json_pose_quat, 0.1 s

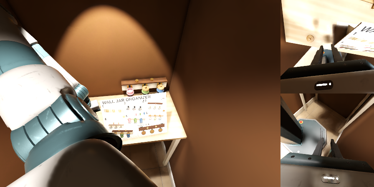R 188 -175 701, 18 56 -81, 98 -17 10, 30. L 151 534 996, 1 1 -100, 97 -26 1, 34. Base. Head 48 46. Camera 104 61 1651, 46 52 -72, 75 -66 0
{"right": {"position": [0.188, -0.175, 0.701], "rotation": [0.162, -0.718, -0.623, -0.265], "gripper": 0.030}, "left": {"position": [0.151, 0.534, 0.996], "rotation": [0.001, -0.794, -0.608, -0.007], "gripper": 0.034}, "base": [0.000, 0.000, 0.000], "head": [0.844, 0.802]}

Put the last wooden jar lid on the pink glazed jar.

{"left": {"position": [0.106, 0.554, 0.958], "rotation": [0.020, -0.866, -0.498, -0.039]}}
